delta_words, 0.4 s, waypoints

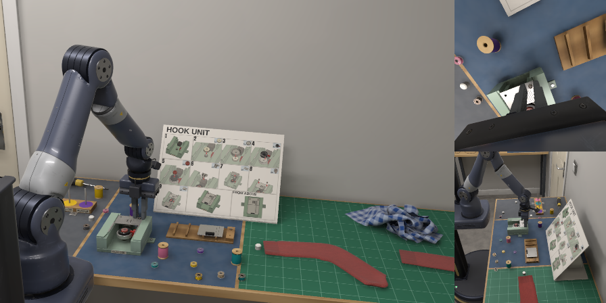R -227 749 1374, 0 100 0, 98 0 -19, 16. Base. Camera 814, 2 36 93, 100 -6 0

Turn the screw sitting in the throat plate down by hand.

R right 5 up 20 near 1 ccw 1 open 3 B500500500
